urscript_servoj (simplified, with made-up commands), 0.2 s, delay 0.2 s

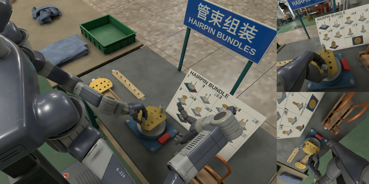R joints 72 73 -73 76 105 -102 99, 453 -311 302, -1 95 -30, -7 -30 -95, 96, tips 15 -36 106, 21 130 107, 4 131 108, -12 131 104, -30 124 85. L joints -10 30 -67 90 -14 -83 100, 412 -148 140, 14 -37 -92, -97 -26 -5, 15, tips 16 -31 125, 24 -62 126, 6 -59 125, -10 -43 56, -22 -42 51. Torso joints 735. Base. Camera 71 -527 942, 42 50 -76, 77 -63 1
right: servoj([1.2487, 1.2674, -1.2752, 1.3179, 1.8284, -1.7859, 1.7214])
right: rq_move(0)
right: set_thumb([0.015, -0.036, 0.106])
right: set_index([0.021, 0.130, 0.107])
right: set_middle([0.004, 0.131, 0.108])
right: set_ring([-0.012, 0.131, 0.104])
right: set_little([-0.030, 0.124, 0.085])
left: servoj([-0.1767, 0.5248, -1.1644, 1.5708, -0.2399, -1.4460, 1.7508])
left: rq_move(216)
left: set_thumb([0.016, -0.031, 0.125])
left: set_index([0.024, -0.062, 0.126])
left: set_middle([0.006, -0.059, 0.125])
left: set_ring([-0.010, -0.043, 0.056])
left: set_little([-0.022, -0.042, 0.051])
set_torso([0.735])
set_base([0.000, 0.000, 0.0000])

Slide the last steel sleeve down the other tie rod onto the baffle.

right: set_index([0.021, 0.129, 0.107])
right: set_middle([0.004, 0.130, 0.109])
right: set_ring([-0.012, 0.131, 0.105])
right: set_little([-0.030, 0.125, 0.084])
left: servoj([-0.1717, 0.5238, -1.1640, 1.5785, -0.2381, -1.4504, 1.7445])
left: rq_move(193)
left: set_thumb([0.016, -0.026, 0.125])
left: set_index([0.024, -0.067, 0.126])
left: set_middle([0.006, -0.064, 0.125])
left: set_little([-0.021, -0.042, 0.051])
